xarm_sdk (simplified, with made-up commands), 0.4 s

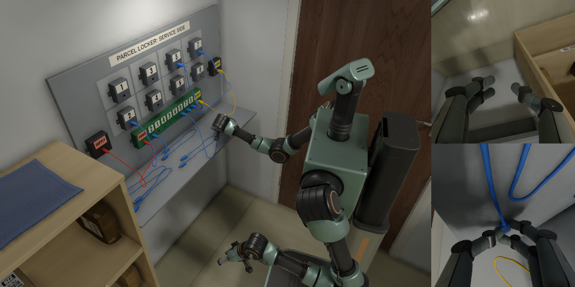R 636 -432 842, 28 -66 -69, 95 13 27, 0, tips 0 -7 141, 12 16 146, -12 -2 139. L 367 231 712, 56 -11 -82, 47 86 20, 26, tips 0 22 145, 12 -22 147, -12 -21 146. Base. Camera 98 849 1849, 32 -71 -62, -93 -37 -5
right.set_servo_cartesian([636.0, -431.6, 841.5, 158.8, 41.9, 83.0])
right.set_gripper_position(0)
right.move_thumb(0.0, -7.2, 140.9)
right.move_index(11.5, 16.4, 146.0)
right.move_middle(-11.5, -2.0, 139.1)
left.set_servo_cartesian([367.5, 231.0, 712.3, 166.4, 32.3, 144.0])
left.set_gripper_position(178)
left.move_thumb(0.0, 22.2, 145.1)
left.move_index(11.5, -21.7, 146.5)
left.move_middle(-11.5, -21.1, 146.2)
base.move(0.0, 0.0, 0.0)

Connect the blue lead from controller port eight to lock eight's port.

right.set_servo_cartesian([631.9, -430.5, 861.1, 158.8, 42.0, 83.0])
right.move_thumb(0.0, -1.2, 139.5)
right.move_index(11.5, -3.4, 138.8)
right.move_middle(-11.5, 1.8, 141.7)
left.set_servo_cartesian([367.0, 231.2, 712.6, 166.5, 32.2, 144.0])
left.move_thumb(0.0, 22.3, 145.1)
left.move_index(11.5, -21.6, 146.3)
left.move_middle(-11.5, -21.4, 146.3)
base.move(0.1, 0.0, 0.0)
